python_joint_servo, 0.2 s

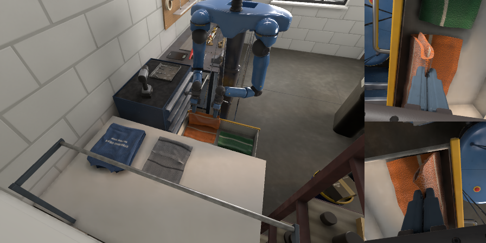R joints -23 -25 130 -3 -92 -75, 312 -134 857, 23 3 -97, -97 -12 -23, 6. L joints -48 -18 126 -11 -100 -38, 289 47 858, 23 3 -97, 97 12 23, 5. Torso joints 707. Base. Camera 1305 305 1902, -59 -33 -74, -47 88 -2
right.servo_j([-0.394, -0.437, 2.273, -0.059, -1.612, -1.307])
right.gripper.move(0.006)
left.servo_j([-0.834, -0.317, 2.193, -0.189, -1.739, -0.655])
left.gripper.move(0.005)
torso.move(0.707)
base.move(0.000, 0.000, 0.000)

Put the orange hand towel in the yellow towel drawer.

right.servo_j([-0.393, -0.427, 2.238, -0.059, -1.594, -1.311])
right.gripper.move(0.007)
left.servo_j([-0.820, -0.311, 2.161, -0.180, -1.717, -0.663])
left.gripper.move(0.004)
